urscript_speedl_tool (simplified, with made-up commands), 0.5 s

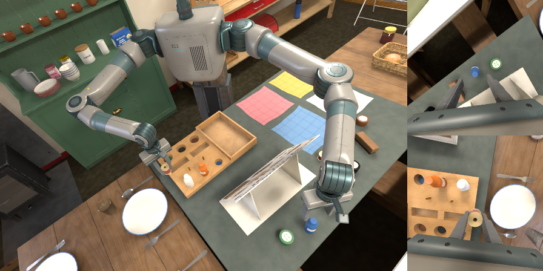R -348 855 559, 0 100 0, -80 0 -60, 38. L 237 822 291, 0 100 0, -99 0 -16, 71. Base. Camera 985, -15 75 65, 98 19 0

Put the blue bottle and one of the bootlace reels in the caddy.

right: speedl(in_tool([0.000, 0.000, 0.000, 0.00, 0.00, 0.00]), a=5)
right: rq_move(185)
left: speedl(in_tool([0.000, -0.002, 0.042, 0.00, 0.00, 0.00]), a=5)
left: rq_move(114)
set_base([0.000, 0.000, 0.000])
